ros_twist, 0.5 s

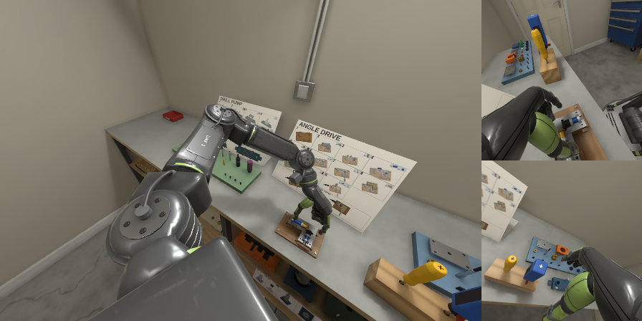R 457 -192 314, 0 0 -100, 100 0 0, 96, tips 15 -12 123, 21 106 124, 4 106 125, -13 107 122, -28 104 102. L 421 166 80, -35 -11 -93, -33 95 1, 50, tips 15 0 124, 15 -87 125, 6 -44 75, -10 -40 66, -21 -39 59. Base. Head 55 40. Camera 73 69 596, 44 63 -64, 82 -57 0

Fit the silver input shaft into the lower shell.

right_twist: {linear: {x: 0.000, y: 0.001, z: 0.000}, angular: {x: 0.00, y: 0.00, z: 0.00}}
right_gripper: {position: 0.096}
right_thumb: {thumb_x: 0.000, thumb_y: 0.000, thumb_z: 0.000}
right_index: {index_x: 0.000, index_y: 0.000, index_z: 0.000}
right_middle: {middle_x: 0.000, middle_y: 0.000, middle_z: 0.000}
right_ring: {ring_x: 0.000, ring_y: 0.000, ring_z: 0.000}
right_little: {little_x: 0.000, little_y: 0.000, little_z: 0.000}
left_twist: {linear: {x: -0.011, y: 0.235, z: 0.084}, angular: {x: 0.59, y: -0.07, z: 0.36}}
left_gripper: {position: 0.020}
left_thumb: {thumb_x: 0.000, thumb_y: -0.034, thumb_z: -0.001}
left_index: {index_x: 0.000, index_y: 0.029, index_z: 0.000}
left_middle: {middle_x: 0.000, middle_y: 0.000, middle_z: 0.000}
left_ring: {ring_x: 0.000, ring_y: 0.000, ring_z: 0.000}
left_little: {little_x: 0.000, little_y: 0.000, little_z: 0.000}
cmd_vel: {linear: {x: 0.000, y: 0.000}, angular: {z: 0.000}}
head: {pan: 0.00, tilt: 0.00}
